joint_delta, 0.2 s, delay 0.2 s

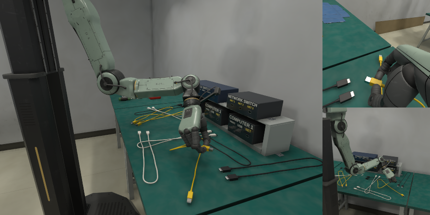R joints 15 12 83 -43 -89 120, 546 -284 873, 35 -25 -90, -61 -79 -1, 2, tips 22 41 128, 25 69 131, 8 55 75, -14 52 67. Torso joints 758. Base. Camera 358 -837 1211, 6 95 -30, 100 -7 -2

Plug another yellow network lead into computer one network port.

R468488516529609375498t503515493i503486491m500499501r500499501 B500500500
